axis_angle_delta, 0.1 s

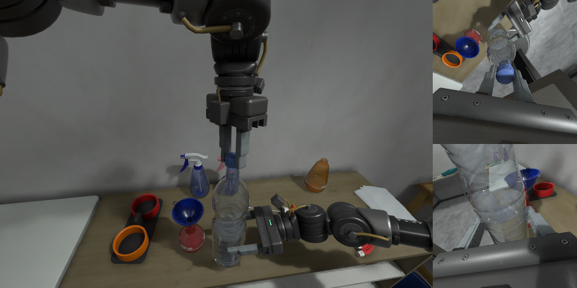R 411 -4 151, -12 97 -21, 99 12 -1, 77. L 420 3 402, -22 -3 -97, -70 -69 18, 32. Camera 131 8 629, 83 8 -56, 10 -100 0

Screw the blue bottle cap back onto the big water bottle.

right position: -0.1 -0.1 0.2; rotation: 0.99 -0.14 0.05 0.4; gripper: 7.1
left position: -0.2 0.1 -0.8; rotation: -0.10 1.00 0.00 1.9; gripper: 0.0
